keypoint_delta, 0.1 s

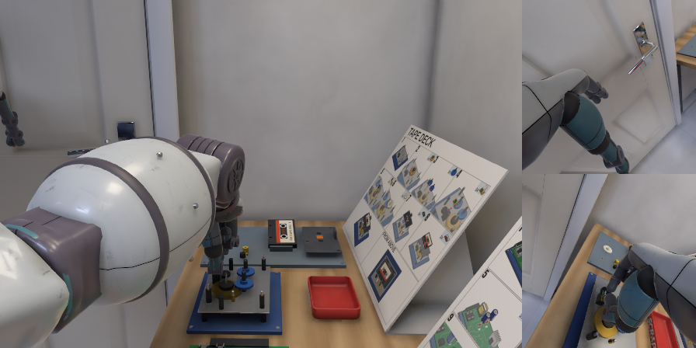R -74 353 683, 2 100 7, 15 -7 99, 0, tips 24 43 133, 27 68 136, 9 55 78. L -550 160 826, 0 100 0, -31 0 -95, 119, tips 21 13 152, 30 -130 154, 6 -130 154. Camera 1215, 0 26 96, 100 1 0

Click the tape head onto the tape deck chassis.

R500502500499500495500499504t500499500i500502500m500499501 L500501500
